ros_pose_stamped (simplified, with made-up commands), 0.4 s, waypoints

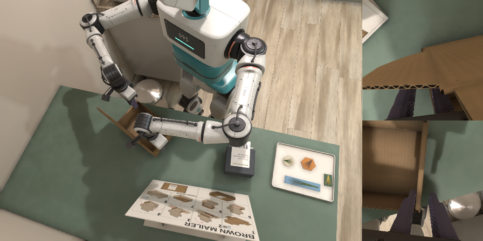R 425 -124 75, 0 1 -100, 1 -100 -1, 25. L 493 129 89, 1 -1 -100, 0 -100 1, 24. Base. Camera 567 469 1023, -22 -34 -91, -67 74 -11
right_pose: {position: {x: 0.4247, y: -0.1244, z: 0.0753}, orientation: {x: -1.000, y: -0.006, z: -0.002, w: 0.006}}
right_gripper: {position: 0.0250}
left_pose: {position: {x: 0.4933, y: 0.1293, z: 0.0890}, orientation: {x: 1.000, y: -0.001, z: 0.003, w: 0.003}}
left_gripper: {position: 0.0242}
base: {forward: 0.0000, left: 0.0000, turn_left: 0.000}

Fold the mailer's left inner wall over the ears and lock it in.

right_pose: {position: {x: 0.4262, y: -0.1231, z: 0.0813}, orientation: {x: -0.999, y: -0.032, z: 0.001, w: -0.003}}
right_gripper: {position: 0.0240}
left_pose: {position: {x: 0.4873, y: 0.1509, z: 0.1090}, orientation: {x: 1.000, y: 0.007, z: 0.001, w: -0.006}}
left_gripper: {position: 0.0592}
base: {forward: -0.0003, left: 0.0000, turn_left: -0.001}
